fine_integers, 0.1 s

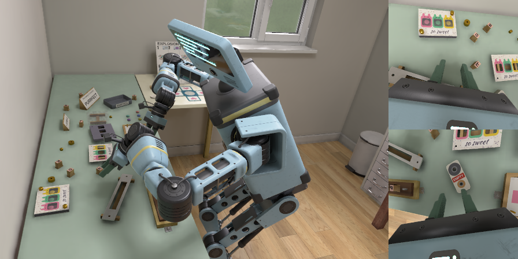R 440 -91 79, 36 35 -86, 49 -86 -15, 38. L 585 147 91, 63 -4 -77, -4 -100 2, 38. Base. Camera 410 1089 803, -13 -86 -48, -99 10 10
43964,-9103,7941,-27191,-6587,-6549,3775,58504,14704,9132,29284,-407,10483,3775,0,0,0

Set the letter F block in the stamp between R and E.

45263,-15688,7902,-28020,-3068,-6677,3775,59587,12134,8775,29891,3686,10802,3775,-4,0,0
